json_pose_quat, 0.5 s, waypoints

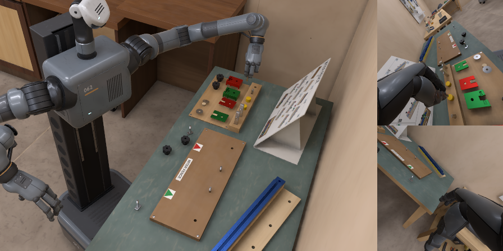R 338 -420 183, 0 0 -100, 91 42 0, 96, tips 17 -13 122, 29 106 123, 6 107 125, -18 107 121. L 367 603 147, 0 0 -100, -57 82 0, 0, tips 17 -37 123, 24 -51 124, 6 -54 125, -13 -41 58. Camera 1068 -648 1179, -45 55 -70, 74 67 6
{"right": {"position": [0.338, -0.420, 0.183], "rotation": [0.000, 0.537, 0.843, -0.003], "gripper": 0.096, "thumb": [0.017, -0.013, 0.122], "index": [0.029, 0.106, 0.123], "middle": [0.006, 0.107, 0.125], "ring": [-0.018, 0.107, 0.121]}, "left": {"position": [0.367, 0.603, 0.147], "rotation": [0.003, -0.299, 0.954, 0.002], "gripper": 0.000, "thumb": [0.017, -0.037, 0.123], "index": [0.024, -0.051, 0.124], "middle": [0.006, -0.054, 0.125], "ring": [-0.013, -0.041, 0.058]}}

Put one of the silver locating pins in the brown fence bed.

{"right": {"position": [0.339, -0.420, 0.183], "index": [0.029, 0.106, 0.124]}, "left": {"position": [0.401, 0.481, 0.149], "rotation": [0.001, -0.183, 0.983, -0.002], "thumb": [0.018, -0.045, 0.121], "index": [0.024, -0.048, 0.123], "middle": [0.006, -0.049, 0.122], "ring": [-0.013, -0.042, 0.057]}}
